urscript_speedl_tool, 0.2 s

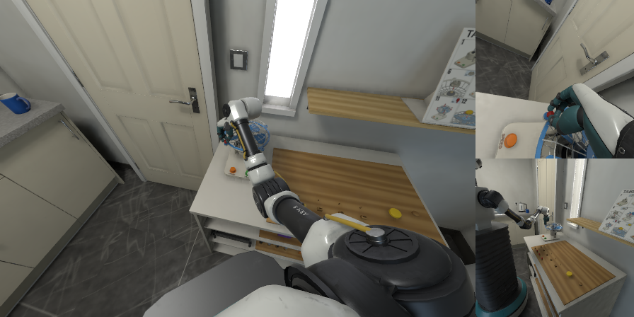R -50 523 588, -1 100 1, -79 -1 61, 0, tips 14 39 123, 24 58 126, 5 51 123, -10 43 57, -22 41 51. Base. Head -26 47. Camera 705, 0 74 67, 100 -1 0

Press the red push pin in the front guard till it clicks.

speedl(in_tool([-0.002, 0.005, -0.028, 0.00, 0.00, 0.00]), a=5)
rq_move(255)
set_thumb([0.001, 0.005, -0.003])
set_index([-0.002, -0.009, -0.007])
set_middle([0.000, 0.000, 0.000])
set_ring([0.000, 0.000, 0.000])
set_little([0.004, 0.000, 0.006])
set_base([0.000, 0.000, 0.00])
set_head([0.00, 0.00])
